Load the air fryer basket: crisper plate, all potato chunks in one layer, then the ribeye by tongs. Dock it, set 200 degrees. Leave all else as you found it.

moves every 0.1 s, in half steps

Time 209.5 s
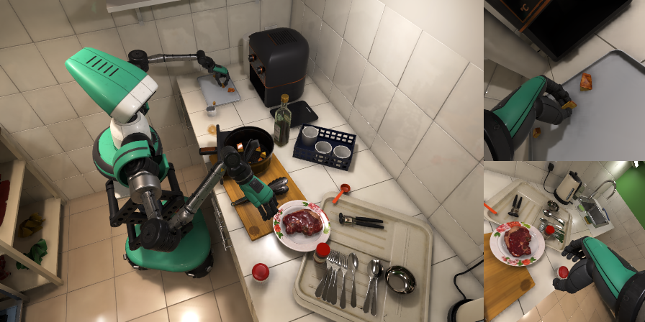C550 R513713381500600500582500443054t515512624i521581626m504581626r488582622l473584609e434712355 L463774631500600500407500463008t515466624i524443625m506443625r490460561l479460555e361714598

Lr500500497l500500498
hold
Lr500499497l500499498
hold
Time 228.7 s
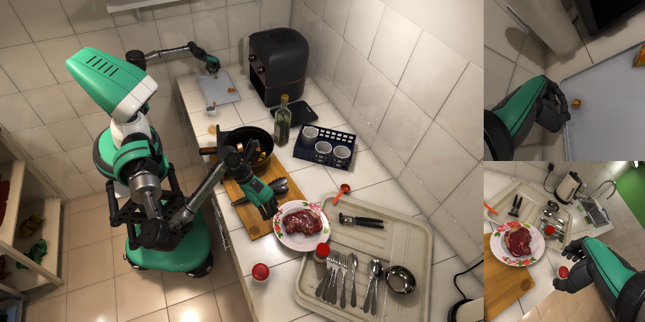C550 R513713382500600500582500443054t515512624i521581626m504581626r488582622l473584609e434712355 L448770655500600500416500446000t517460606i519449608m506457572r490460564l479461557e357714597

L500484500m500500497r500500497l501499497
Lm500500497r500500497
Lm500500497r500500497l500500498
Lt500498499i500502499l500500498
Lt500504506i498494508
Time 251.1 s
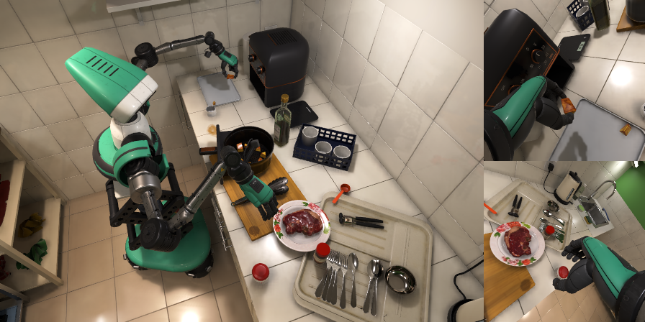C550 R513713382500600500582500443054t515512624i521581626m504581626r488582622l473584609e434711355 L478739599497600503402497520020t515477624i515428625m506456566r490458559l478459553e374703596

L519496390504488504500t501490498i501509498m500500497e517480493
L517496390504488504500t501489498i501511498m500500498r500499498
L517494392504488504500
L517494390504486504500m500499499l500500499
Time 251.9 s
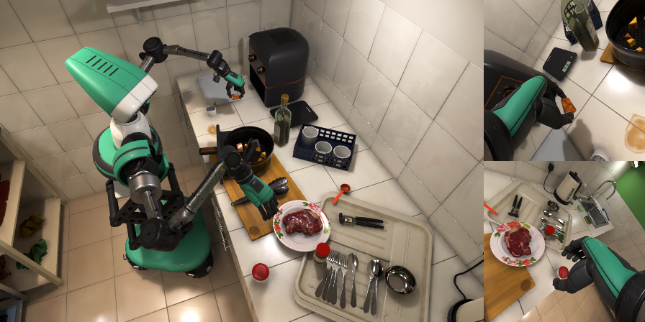C550 R513713382501600500582500443054t515512624i521581626m504581626r488582622l473584609e434711355 L486737553490599508401490502020t515477624i515429625m506455563r490457556l478458551e391692588

L517498390504488504500
L519494390504488504500e568468442
L519494392504486504500e567464432
L517494392504486504500t501491498i502509498e566468424
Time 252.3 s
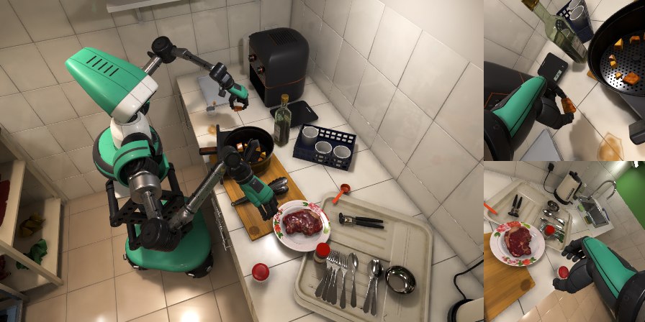C550 R513713382500600500582500443054t515512624i521581626m504581626r488582622l473584609e434712355 L490736530486599510401487492020t515477624i515429625m506455563r490457556l478458551e406686576

L517494390504488504500t500495499i501505499
L517494390504488504500t500496499i500504499m500501502r500501501l501500501
L517496392504488504500i500504499m500501503r500501502l501501502
L520500394504488504500e550490402
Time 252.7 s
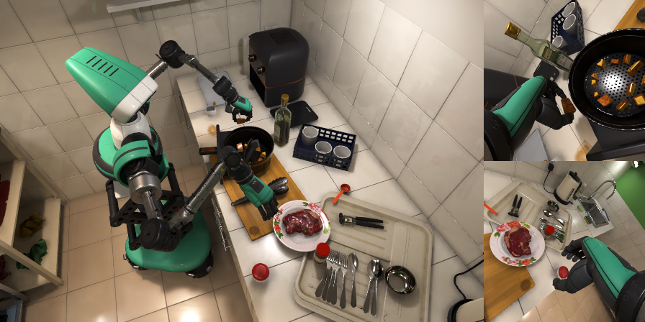C550 R513713382500600500582500443054t515512624i521581626m504581626r488582622l473584609e434712355 L494735507482598512403484482021t515478624i515428625m506456565r490458557l478459552e419682558

L516520402504488502500m500500502r500501502l500501502
L513540417502490502500
L508566449t501494499
L504582480500498500500
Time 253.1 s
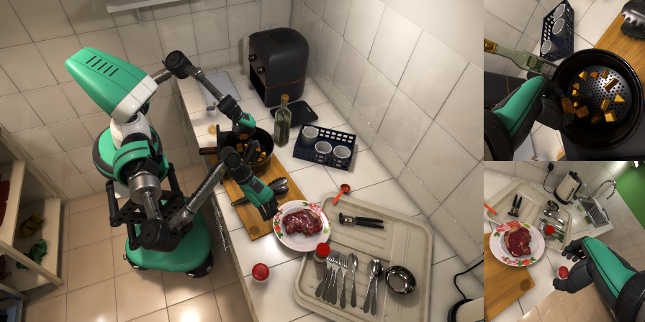C550 R513713381500600500582500443054t515512624i521581626m504581626r488582622l473584609e434712355 L497743489479597512405483476021t515478624i515428625m506456566r490459559l478460554e428685542

L500590498t501493499i501506499e512530499
L498586502t500495499i501504499
L498568500i501505499e512536505
L498550498e511540507
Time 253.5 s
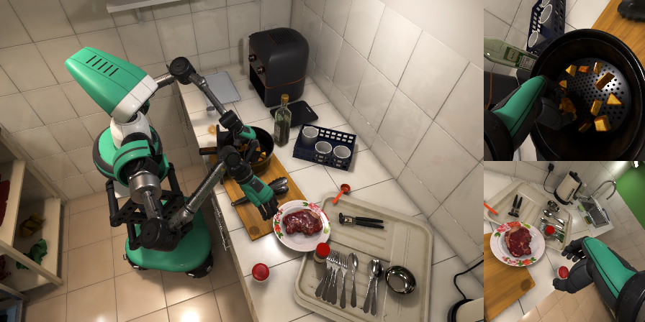C550 R513713382500600500582500443054t515512624i521581626m504581626r488582622l473584609e434712355 L498761489479597512405483475021t515477624i515428625m506456566r490459559l478460554e430693542

L500526500e506526506
Li500504500e502512504
Lt500497500
L498498500t500497500i500502500
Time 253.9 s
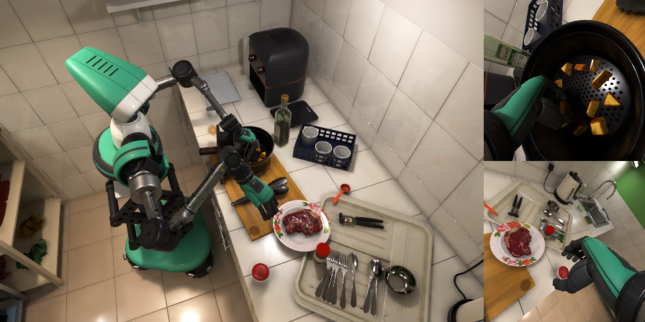C550 R513713382500600500582500443054t515512624i521581626m504581626r488582622l473584609e434711355 L498764489479597512405483475014t515473623i516432625m506456566r490459559l478460554e431696543

Lt500499501i500501501m500501508r500501507l501501506
Lt499498501i499502501
Lt499498501i499503501
Lt500504500i500498500
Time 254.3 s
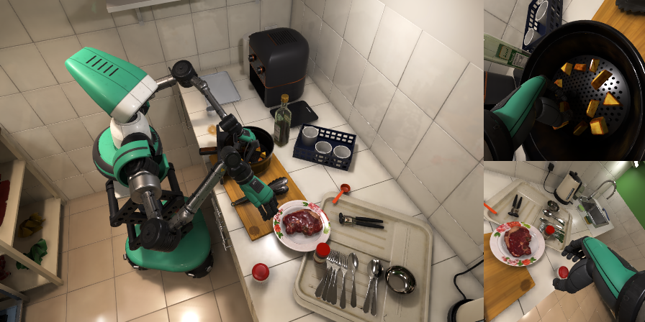C550 R513713382500600500582500443054t515512624i521581626m504581626r488582622l473584609e434711355 L498764489479597512405483475010t515471625i515434626m506457574r490460566l479461559e431696543

hold
hold
hold
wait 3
L500498500
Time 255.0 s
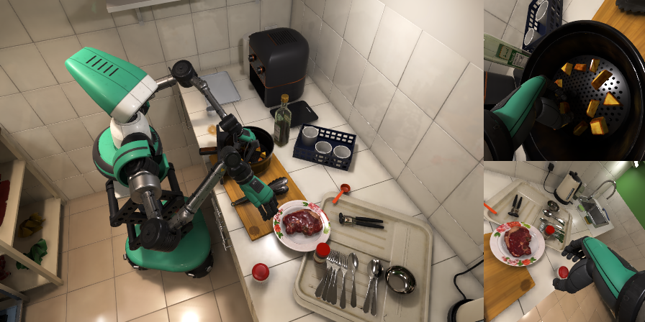C550 R513713382500600500582500443054t515512624i521581626m504581626r488582622l473584609e434711355 L498764489479597512405483475016t515475624i516431626m506456574r490460566l479461560e431696543

L500490500
L500468500
L500442500
L500418500
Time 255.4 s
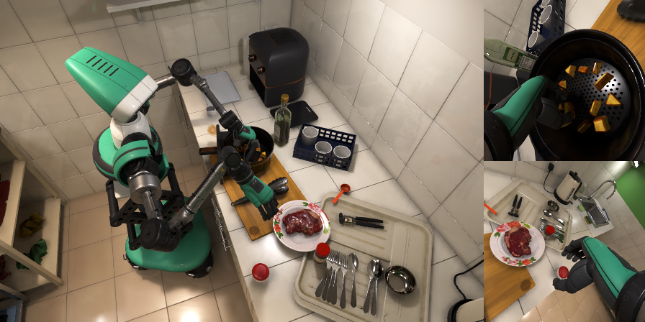C550 R513713382500600500582500443054t515512624i521581626m504581626r488582622l473584609e434711355 L498758489479597512405483475016t515475624i516431626m506456574r490460566l479461560e430694543

L497406508e484454501
L488404527e476452520
L478420550500502498500
L464454577498502496500
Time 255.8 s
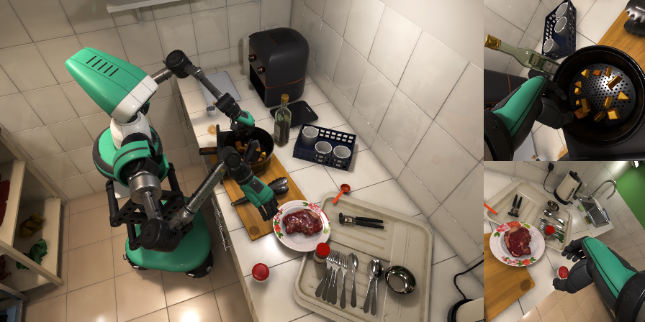C550 R513713381500600500582500443054t515512624i521581626m504581626r488582622l473584609e434712355 L495739494480597512404484476016t515475624i516431626m506456574r490460566l479461560e426685548

L456488598496502494500
L454502606496502494500e436500603
L454506604496502496500e430508598
L454506602496502496500e425514590
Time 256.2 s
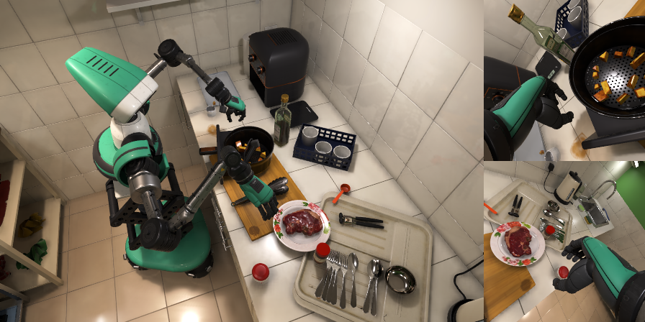C550 R513713382500600500582500443054t515512624i521581626m504581626r488582622l473584609e434712355 L487738513485598510403487477016t515475624i516431626m506456574r490460566l479461560e412685569

L454508602496502496500e417518585
L454508602498504496500
L454506602498504496500
L454506604496502494500
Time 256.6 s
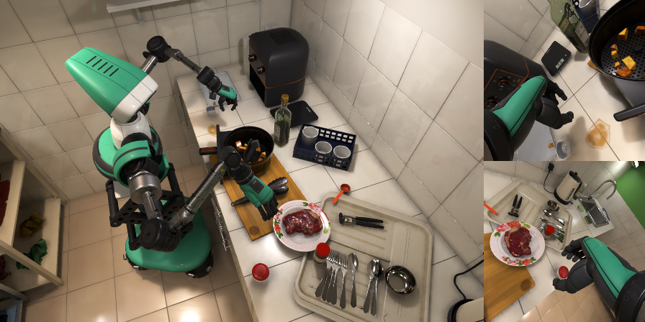C550 R513713382500600500582500443054t515512624i521581626m504581626r488582622l473584609e434712355 L476739537489599507402491480016t515475624i516431626m506456574r490460566l479461560e394690586

L454508604496502494500e400536550
L454506602496502496500e397534540
L454504602496502496500e398536530
L454506602498502496500
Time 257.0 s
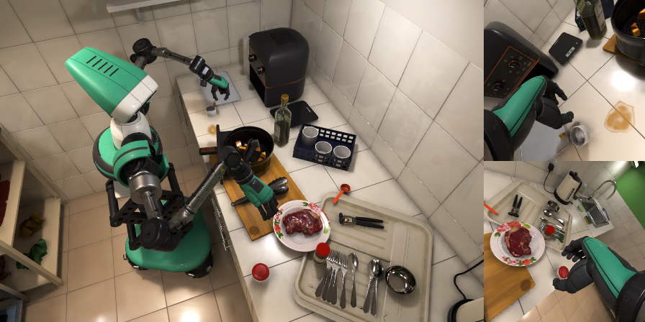C550 R513713382500600500582500443054t515512624i521581626m504581626r488582622l473584609e434712355 L466741559494600504402494482016t515475624i516431626m506456574r490460566l479461560e372698595

L454508602498502494500
L456508602496502494500
L458512602496502494500
L458524598496502496500
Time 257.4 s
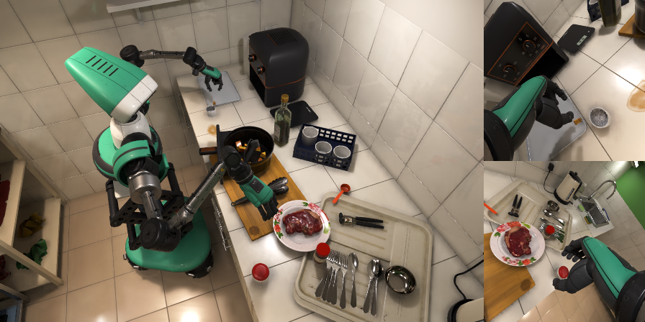C550 R513713382500600500582500443054t515512624i521581626m504581626r488582622l473584609e434711355 L457743580498600501401498484016t515475624i516431626m506456574r490460566l479461560e353708597

L462542581498502496500
L476566552
L490578525500500498500
L497568508
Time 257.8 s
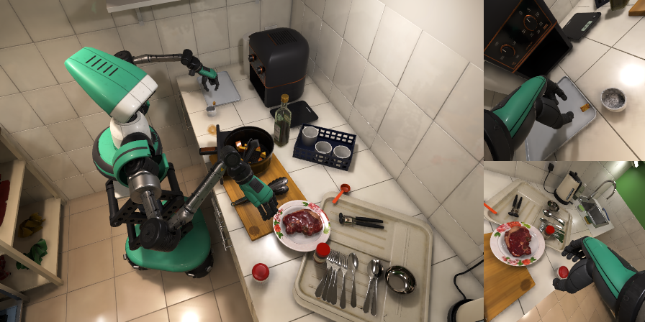C550 R513713382500600500582500443054t515512624i521581626m504581626r488582622l473584609e434711355 L451756593500600500401500485016t515475624i516431626m506456574r490460566l479461560e343713595

L500544500
L500520498
hold
hold
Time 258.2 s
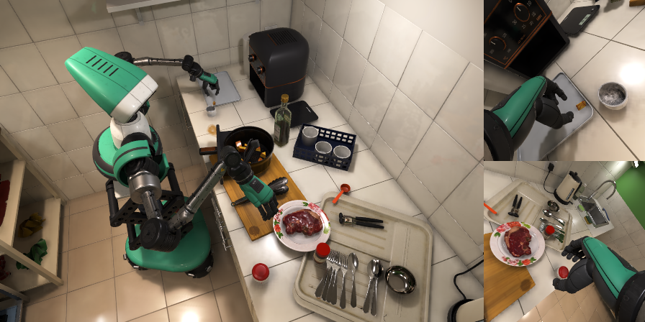C550 R513713382500600500582500443054t515512624i521581626m504581626r488582622l473584609e434711355 L451762593500600500401500485016t515475624i516431626m506456574r490460566l479461560e343714595

hold
L503512492500498500500
L505528484500496500500
L505542482500496500500
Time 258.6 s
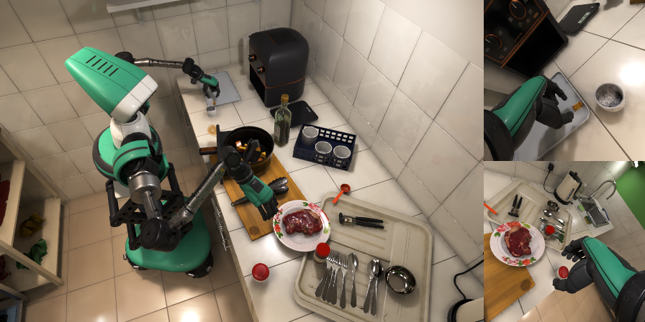C550 R513713382500600500582500443054t515512624i521581626m504581626r488582622l473584609e434711355 L452766591500600500401500483016t515475624i516431626m506456574r490460566l479461560e343714595

L503550484500496500500
L501546492
L500534498
L498518500
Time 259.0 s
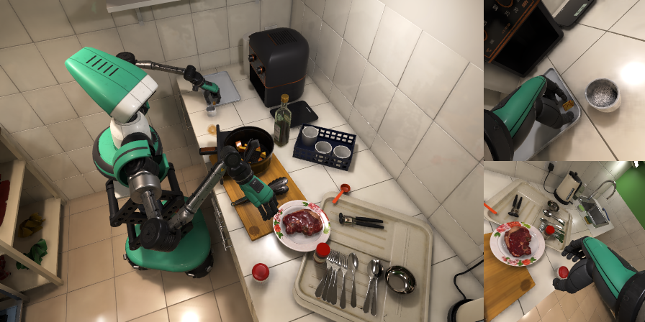C550 R513713382500600500582500443054t515512624i521581626m504581626r488582622l473584609e434711355 L452774589500600500402500482016t515475624i516431626m506456574r490460566l479461560e345715595

hold
Li499499500
hold
Lt500497500i500503500
Lt500495500i500505500
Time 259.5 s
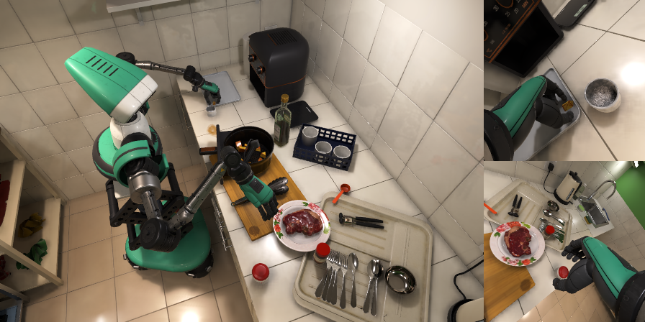C550 R513713381500600500582500443054t515512624i521581626m504581626r488582622l473584609e434711355 L452774589501600500402501482015t515474624i515432625m506456574r490460566l479461560e345715595

hold
Lt500496500i501506500
L498504500t500496500i501506500
Li501506500
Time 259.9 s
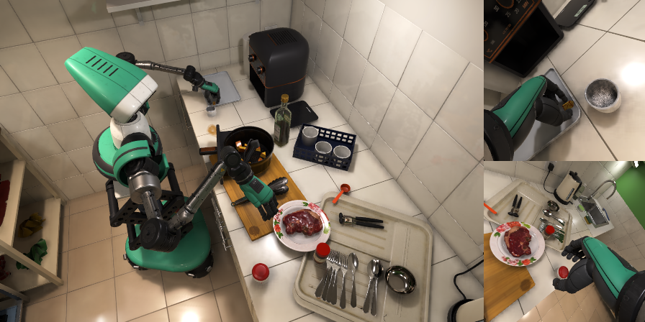C550 R513713381500600500582500443054t515512624i521581626m504581626r488582622l473584609e434711355 L452774589501600500402501482007t515468624i515436626m506457574r490460566l479461560e345715595

L498504500t500496500i501507499
Lt500496500i501507499
Lt500496500i501507500
Lt499496500i500505500
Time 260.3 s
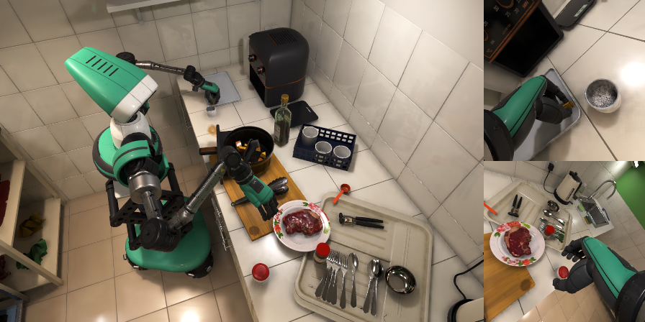C550 R513713381500600500582500443054t515512624i521581626m504581626r488582622l473584609e434711355 L452774589501600500402501482001t515465624i516441626m506457574r490460566l479461560e345715595

Lt500497499i500503499
Lt501493497i501507496m500500497r500500498l500500498
Lt501490496i502511495r500500497
Lm500500497l501500497
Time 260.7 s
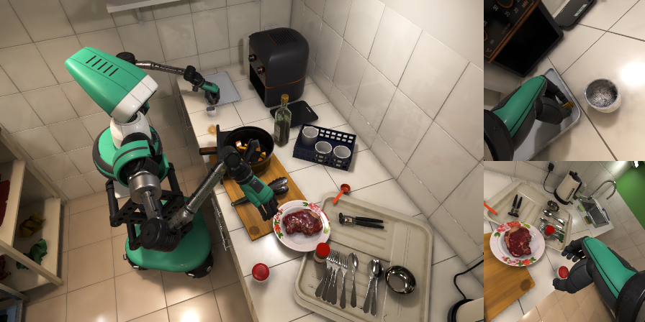C550 R513713382500600500582500443054t515512624i521581626m504581626r488582622l473584609e434711355 L452774589500600500402500482000t515464624i516443625m506456572r490460564l479461558e345715595

Lt501490497m500500497r500500497
Lm500500497r500500497l501499497
Lm500500497
Lm500500497r499500497l500500498
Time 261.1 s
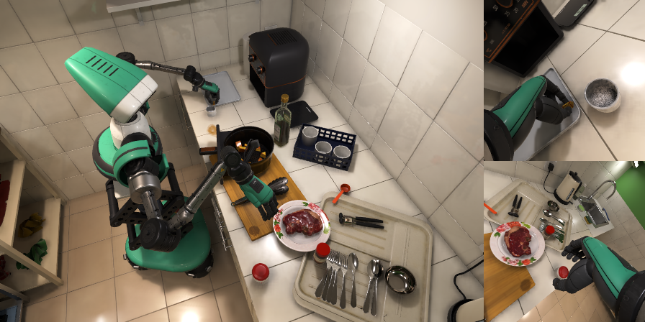C550 R513713382500600500582500443054t515512624i521581626m504581626r488582622l473584609e434711355 L452774589500600500402500482000t515464624i516443625m506456569r491460561l479460555e345715595

Lm500500497l500500498
Lm500500497r500499497l500500498
L498498500
L498482500m500500497r500499498l500499498
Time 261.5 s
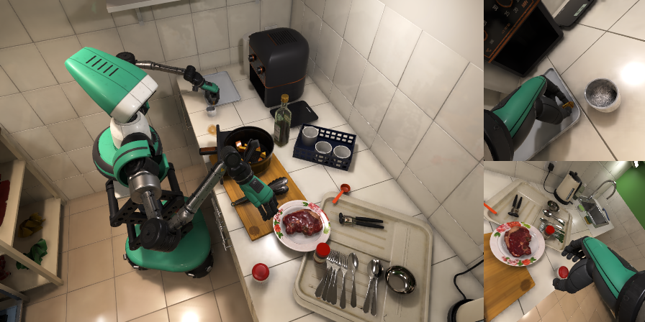C550 R513713382500600500582500443054t515512624i521581626m504581626r488582622l473584609e434711355 L452774589500600500402500482000t515464624i516443625m507456565r490459558l479460552e345715595

L500460502
L500438500
L500430500m500499499r500499499l500499499
L500440500
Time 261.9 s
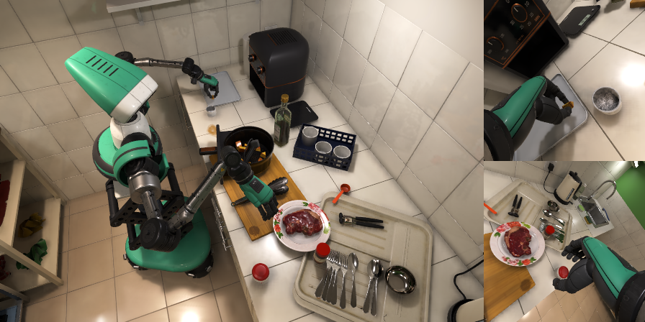C550 R513713382500600500582500443054t515512624i521581626m504581626r488582622l473584609e434711355 L452763589500600500402500481000t515464624i516443625m507456563r490458556l478459551e344714595

L500456500
L500476500
L500490500
hold
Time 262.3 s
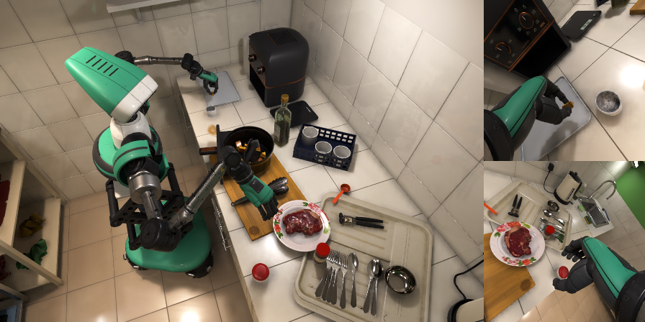C550 R513713382500600500582500443054t515512624i521581626m504581626r488582622l473584609e434711355 L452757589500600500402500481000t515464624i516443625m507455562r490458556l478458551e344713595

hold
L500478500
L502454498
L507432487
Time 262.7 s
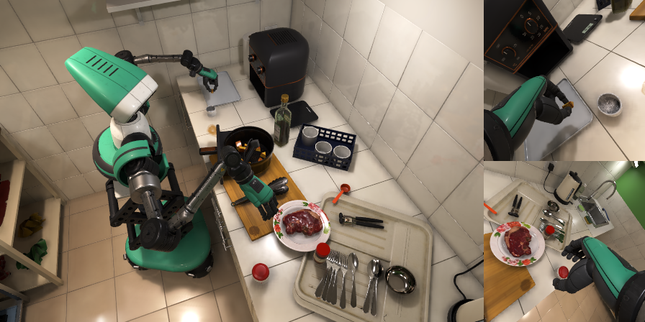C550 R513713382500600500582500443054t515512624i521581626m504581626r488582622l473584609e434711355 L452751589500600500402500481000t515464624i516443625m507455562r490458556l478458551e345713595

L514424471
L528440444
L540464421500498502500
L547484408
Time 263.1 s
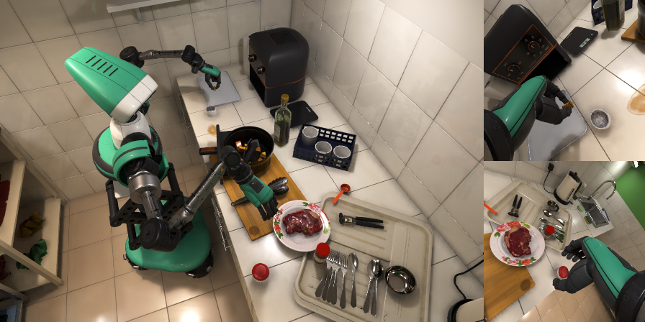C550 R513713382500600500582500443054t515512624i521581626m504581626r488582622l473584609e434711355 L459739576500600500402500481000t515464624i516443625m507455562r490458556l478458551e354708597

L549492406e578470498
L548496404e584466493
L546494404500498498500e583468489
L547496406e589470481
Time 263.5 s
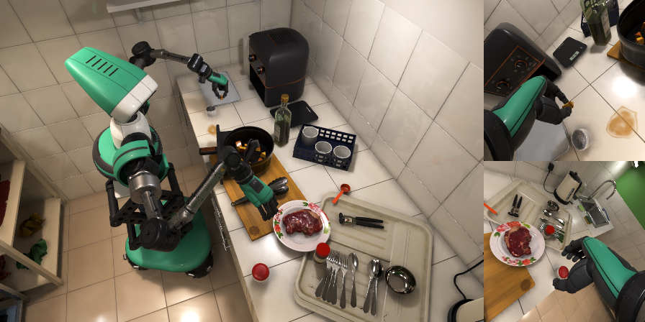C550 R513713382500600500582500443054t515512624i521581626m504581626r488582622l473584609e434711355 L469738555500600500402500480000t515464624i516443625m507455562r490458556l478458551e371702596

L549494406
L548494404500498500500
L546494404
L546494404
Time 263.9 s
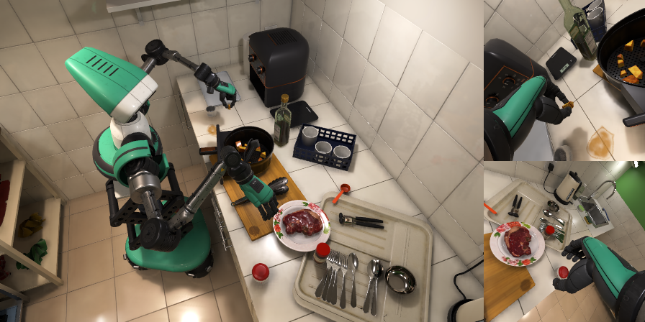C550 R513713382500600500582500443054t515512624i521581626m504581626r488582622l473584609e434711355 L480737535499600500402499479000t515464624i516443625m507455562r490458556l478458551e391696589

L547496406e582476447
L549496406500498498500
L548494404
L546494404
